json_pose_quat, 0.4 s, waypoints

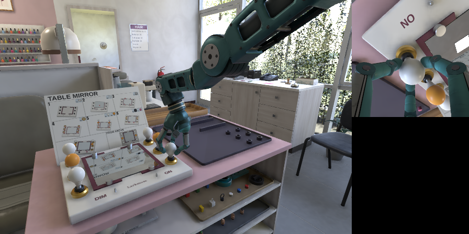R 603 31 86, 24 11 -97, 87 42 26, 37, tips 0 -24 151, 25 14 152, -24 14 152. Base. Camera 10 359 427, 82 -49 -30, -51 -86 -2
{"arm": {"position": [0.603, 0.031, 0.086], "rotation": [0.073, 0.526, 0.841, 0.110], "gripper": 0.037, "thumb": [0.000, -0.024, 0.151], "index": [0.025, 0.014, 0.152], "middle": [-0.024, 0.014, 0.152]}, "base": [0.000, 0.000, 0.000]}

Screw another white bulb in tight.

{"arm": {"position": [0.605, 0.033, 0.088], "rotation": [0.116, 0.853, 0.504, 0.069], "gripper": 0.022, "thumb": [0.000, -0.013, 0.147], "index": [0.011, 0.004, 0.146], "middle": [-0.009, 0.003, 0.145]}}
